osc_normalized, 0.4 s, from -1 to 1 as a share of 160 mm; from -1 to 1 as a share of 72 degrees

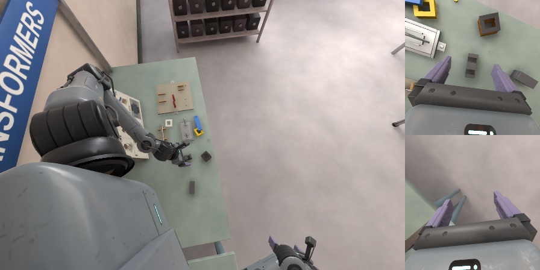R 398 -280 142, 18 15 -97, 68 -73 1, 94. L 199 279 68, 39 -6 -92, -16 -99 0, 94. Base. Head 62 69. Camera 186 49 924, 17 32 -93, 88 -47 0

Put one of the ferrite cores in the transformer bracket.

[0.000, 0.000, 0.000, 0.000, 0.000, 0.000, -1.00, 0.003, -0.006, -0.199, -0.001, -0.002, 0.000, 0.00, 0.000, 0.000, 0.000, 0.000, 0.000]
